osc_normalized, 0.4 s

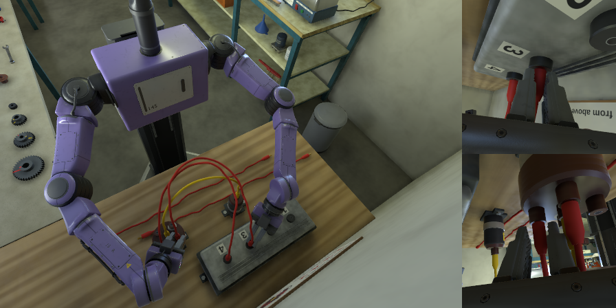R 543 -185 141, -49 52 -70, -73 -69 0, 23. L 667 30 114, 29 -65 -70, 91 41 -1, 14. Base. Camera 775 -194 988, -42 33 -85, 53 85 7

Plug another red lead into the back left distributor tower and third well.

[0.000, 0.000, 0.000, 0.009, -0.001, 0.001, 0.38, 0.006, 0.001, 0.001, 0.009, 0.008, -0.001, 0.38, 0.000, 0.000, 0.000]
